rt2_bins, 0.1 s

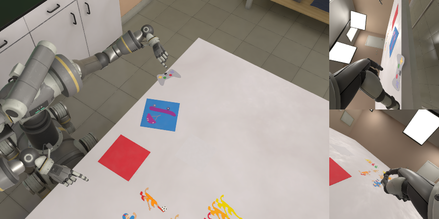R 584 -70 142, 35 26 -90, 85 31 42, 0, tips 27 65 80, 24 92 102, 5 34 53, -8 32 50, -18 31 46. L 312 702 48, 61 28 -74, -70 62 -34, 59, tips 13 9 103, 13 -87 104, 5 -36 62, -8 -33 55, -18 -33 50. Camera 1194 -209 1397, -40 42 -82, 70 72 2

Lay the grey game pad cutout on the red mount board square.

0 128 128 128 128 128 128 255 128 128 128 128 128 128 128 128 128 128 128 128 128 128 128 122 116 127 118 111 139 120 128 126 128 128 131 128 128 128 128 128 128 128 128 128 128
